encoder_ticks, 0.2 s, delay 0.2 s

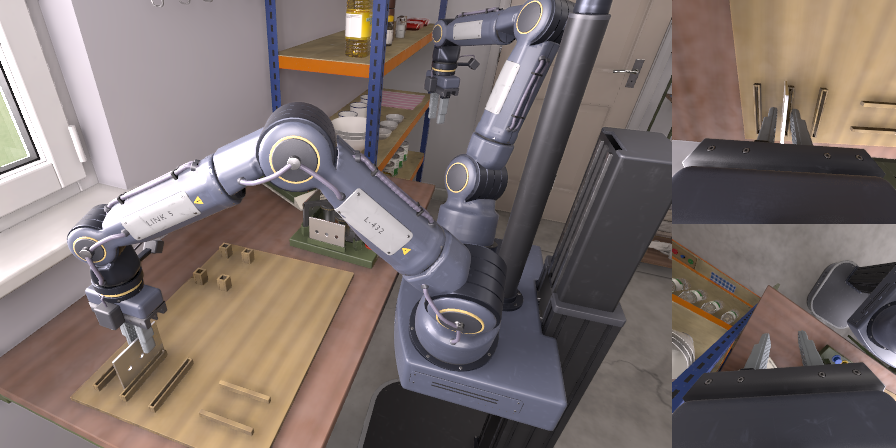R joints 46 -17 -5 101 -14 80 -86, 191 -483 1114, 0 0 -100, -58 82 0, 40. L joints -2 46 -30 67 2 64 69, 569 367 931, 0 0 -100, -100 3 0, 19. Torso joints 514. Base. Camera 112 713 1482, 26 -80 -54, -95 -31 2
2570,1860,1991,3200,1888,2956,1075,40,2024,2569,1708,2812,2070,2781,2832,19,514,0,0,2048

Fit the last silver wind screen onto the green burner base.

2570,1859,1991,3200,1888,2956,1075,40,2030,2582,1711,2821,2074,2758,2830,19,514,0,0,2048
